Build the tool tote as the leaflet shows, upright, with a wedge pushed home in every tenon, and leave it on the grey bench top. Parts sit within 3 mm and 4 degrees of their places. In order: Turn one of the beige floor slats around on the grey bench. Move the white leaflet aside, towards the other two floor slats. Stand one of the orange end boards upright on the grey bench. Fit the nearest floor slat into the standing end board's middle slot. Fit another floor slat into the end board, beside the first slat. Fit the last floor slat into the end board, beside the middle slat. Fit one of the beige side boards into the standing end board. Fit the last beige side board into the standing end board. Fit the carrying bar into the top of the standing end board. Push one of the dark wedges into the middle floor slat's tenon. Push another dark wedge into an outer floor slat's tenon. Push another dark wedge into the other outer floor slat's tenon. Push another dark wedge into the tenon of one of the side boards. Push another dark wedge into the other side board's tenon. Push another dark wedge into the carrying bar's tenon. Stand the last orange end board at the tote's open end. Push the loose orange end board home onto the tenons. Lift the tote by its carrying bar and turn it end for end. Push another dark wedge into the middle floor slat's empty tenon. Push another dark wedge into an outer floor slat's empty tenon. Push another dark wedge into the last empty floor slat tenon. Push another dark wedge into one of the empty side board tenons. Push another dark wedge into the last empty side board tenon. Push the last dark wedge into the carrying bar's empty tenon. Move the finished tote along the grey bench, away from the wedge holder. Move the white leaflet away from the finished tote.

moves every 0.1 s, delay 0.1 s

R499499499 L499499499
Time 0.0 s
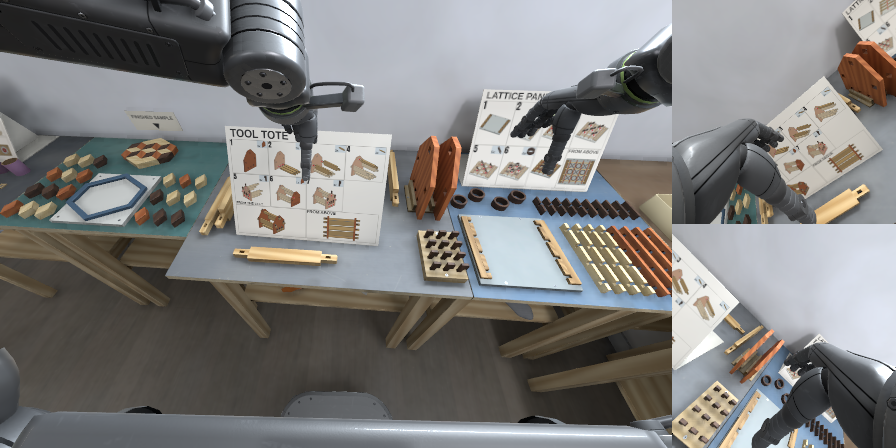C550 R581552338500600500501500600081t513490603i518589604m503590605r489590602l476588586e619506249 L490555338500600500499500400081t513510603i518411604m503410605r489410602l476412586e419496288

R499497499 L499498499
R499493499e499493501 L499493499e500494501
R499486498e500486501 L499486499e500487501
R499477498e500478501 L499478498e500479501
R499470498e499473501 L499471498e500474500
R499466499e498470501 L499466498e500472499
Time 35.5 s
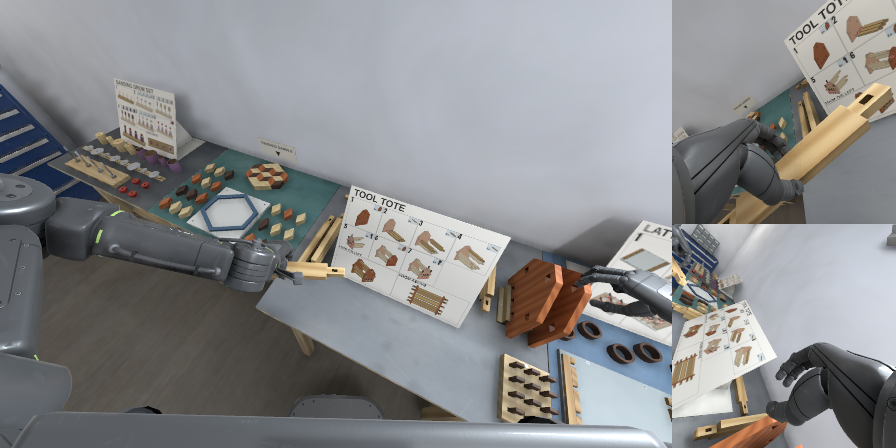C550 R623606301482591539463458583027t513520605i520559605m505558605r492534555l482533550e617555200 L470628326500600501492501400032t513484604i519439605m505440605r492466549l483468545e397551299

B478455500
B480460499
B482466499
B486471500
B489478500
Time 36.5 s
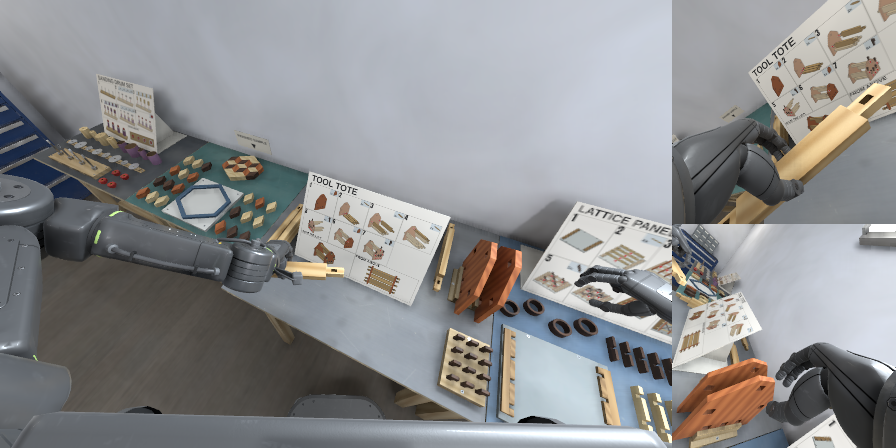C550 R623606301482591539463458583027t513520605i520559605m505558605r492534555l482533550e620555198 L470628326500600501492501400032t513484604i519439605m505440605r492466549l483468545e399551297

R491500514496492498500t500497500i500503500m500504500
R487502524493487496500m500503500
R482503531491483494500
R478502536490480493500
R475502539489479492500
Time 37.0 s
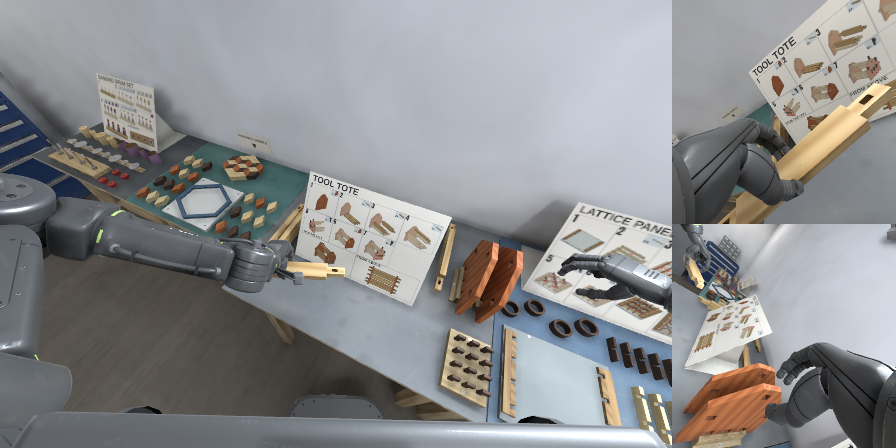C550 R618607310482595526446468578032t512517605i520562605m505562605r492534555l482533550e627551212 L471628326500600501492501400032t513484604i519439605m505440605r492466549l483468545e400551298

R474501540490479491500
R473502539490478490500
R474502539491478489500
R474503539492478489500
R474503539493479489500
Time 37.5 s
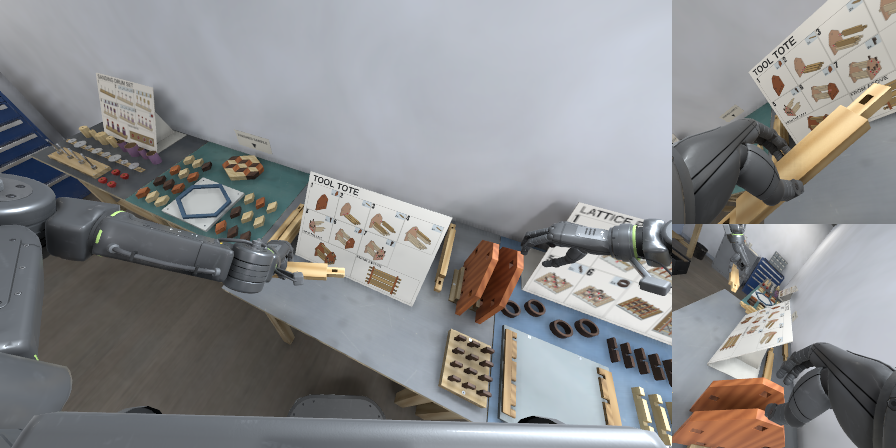C550 R608609325489599508421487560033t512517605i520562605m505562605r492534555l482533550e632548238 L471628326500600501492501400032t513484604i519439605m505440605r492466549l483468545e400551297

R475506536493480489500
R479512528495485491500
R485518519497490494500
R492516509
R496510503500498498500
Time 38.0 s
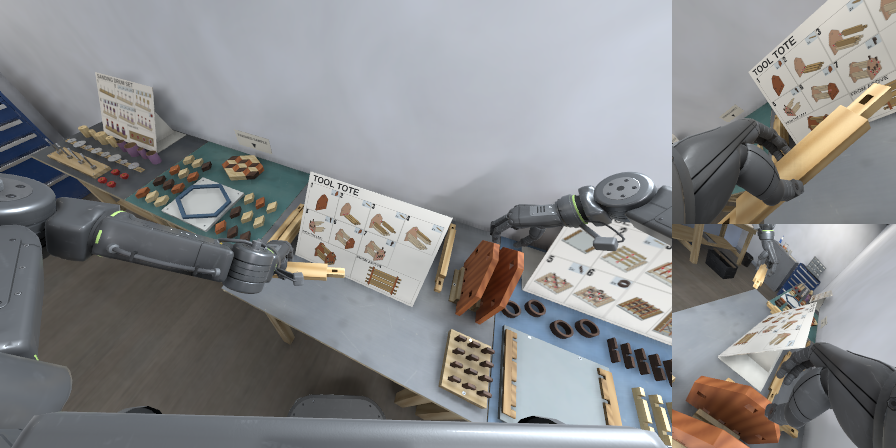C551 R602613335499600500410499544033t512517605i520562605m505562605r492534555l482533550e629548255 L471628325500600501492501400032t513484604i519439605m505440605r492466549l483468545e401551297

hold
hold
hold
R499499499
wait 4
R500499498
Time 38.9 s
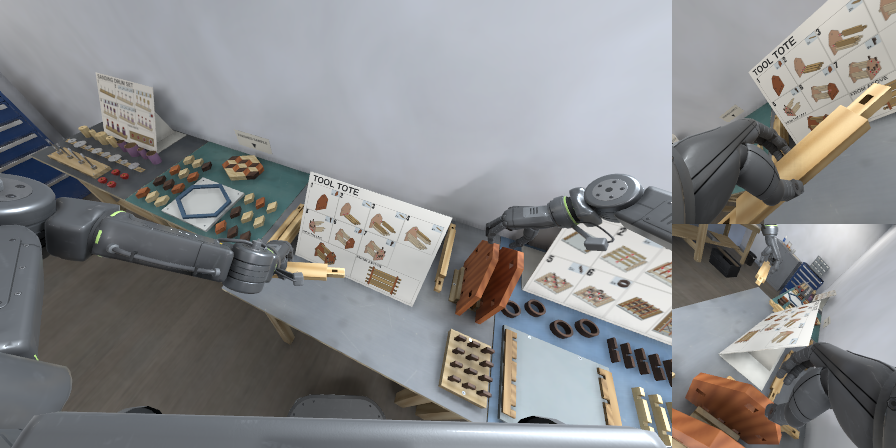C550 R601615336500600500410500543033t512517605i520562605m505562605r492534555l482533550e628549258 L471628325500600501492501400032t513484604i519439605m505440605r492466549l483468545e400551297

hold
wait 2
R499507499
R499515499
R499521498
R499521499
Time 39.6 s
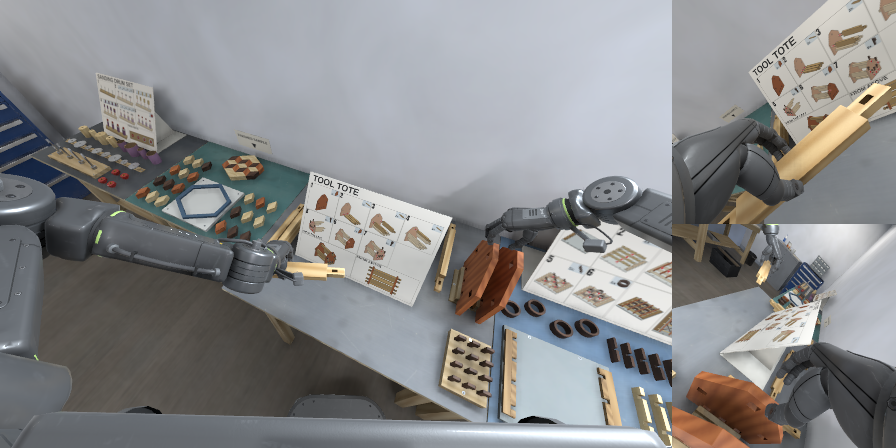C550 R602618336500600500410500543033t512517605i520562605m505562605r492534555l482533550e628550259 L471628325500600501492501400032t513484604i519439605m505440605r492466549l483468545e400551297

R499520498
R499517499
R499511498
hold
hold
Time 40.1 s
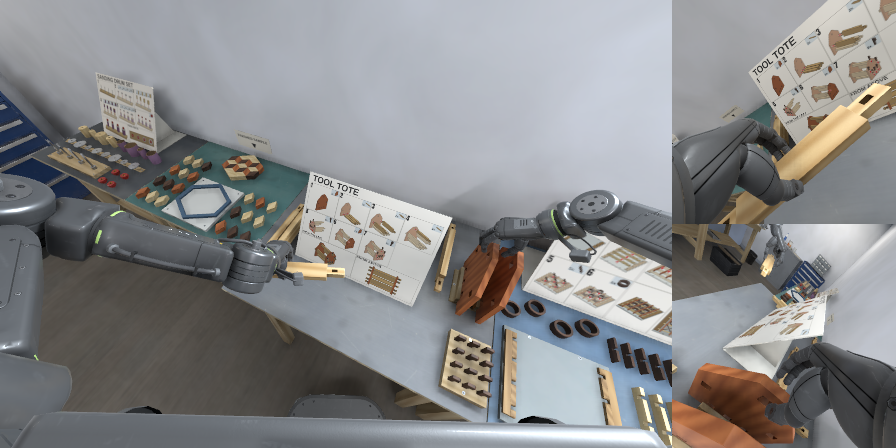C550 R602625336500600500410500543033t512517605i520562605m505562605r492534555l482533550e628552260 L471628325500600501492501400032t513484604i519439605m505440605r492466549l483468545e400551297

R499500499
hold
hold
Rt500506500i500496500m500495500
hold
Rt500506500i500496500m500495500
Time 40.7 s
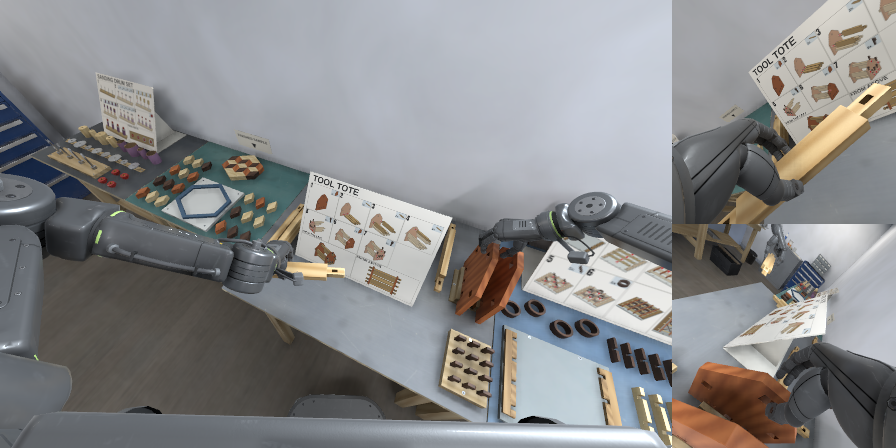C550 R602626336500600500410500543028t512519605i520560605m505560605r492534555l482533550e627552260 L471628325500600501492501400032t513484604i519439605m505440605r492466549l483468545e400551297

Rt500505500i500496500m500495500
Rt500504500i500496500m500495500
Rt500504500i500496500m500495500
Rt500505500i500496500m500495500
Rt500505500i500496500m500495500
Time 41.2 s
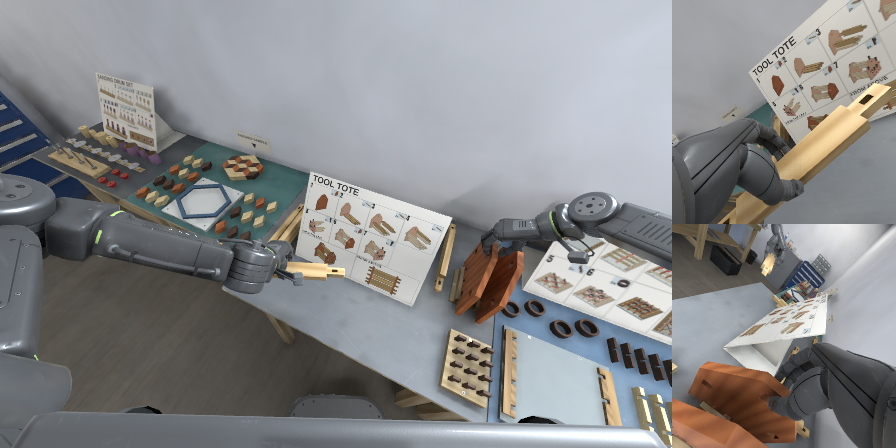C550 R602626336500600500410500543014t513526605i520554605m505552605r492534555l482533550e627552261 L471628325500600501492501400032t513484604i519439605m505440605r492466549l483468545e400551297

Rt500500499i500495500m500499500
Rt500500499i500495500
Ri500497500m500500499
Rt501511497i499498499m500495498
Rt502520494i498495497m499491496r500500498l501500498
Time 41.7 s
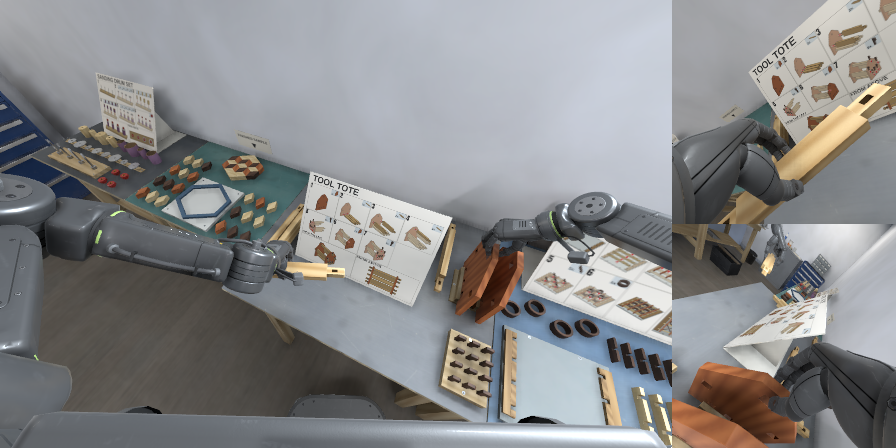C550 R602626336500600500410500543012t513525604i520550606m506551605r492534555l482533550e627552261 L471628325500600501492501400032t513484604i519439605m505440605r492466549l483468545e400551297

Rt502524491i498492496m499489495
Rt502522492i498491496r500500497
Rl500500498
Rr500500498
Rr500500498l500500498
hold
Rt502520492r500500498l501501498
Rm499488495r500500498l501499500
hold
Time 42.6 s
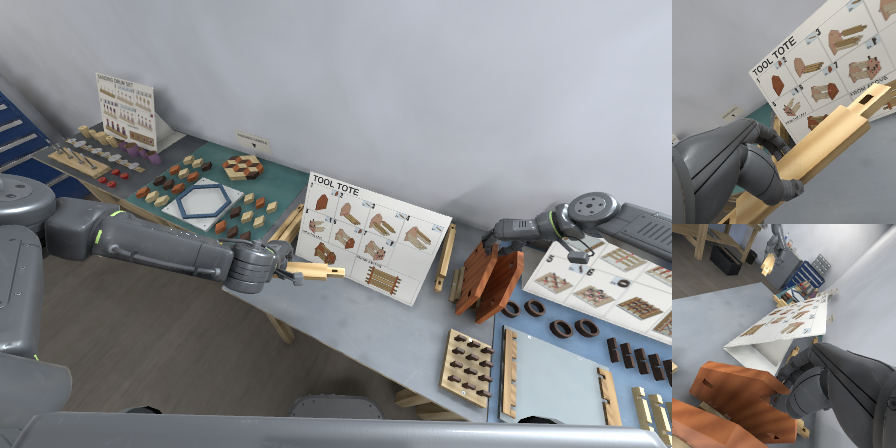C550 R602626336500600500410500543009t512529604i519550605m505550605r492533549l483533546e627552261 L471628325500600501492501400032t513484604i519439605m505440605r492466549l483468545e400551297

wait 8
R499490499
R499481499
R499474499
R498469498e503489495
R496464496
